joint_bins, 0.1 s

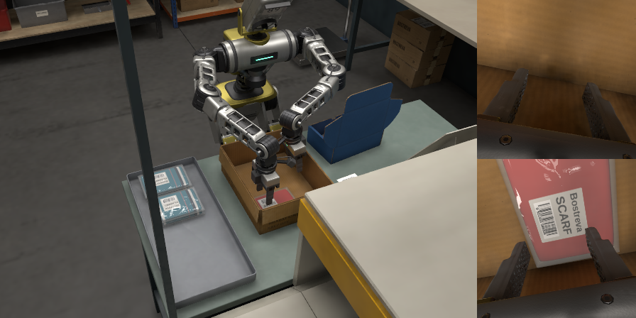R joints 98 22 -111 49 108 -81 -67, 599 -219 63, -1 0 -100, 100 2 -1, 60. L joints 91 -5 -97 59 90 -93 -25, 486 -43 51, 0 16 -99, -100 0 0, 60. Torso joints 326. Base. Camera 1590 -729 1200, -69 29 -66, 39 92 0

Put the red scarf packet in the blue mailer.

124 127 128 126 126 131 128 140 124 129 126 128 125 131 128 138 128 128 128 128
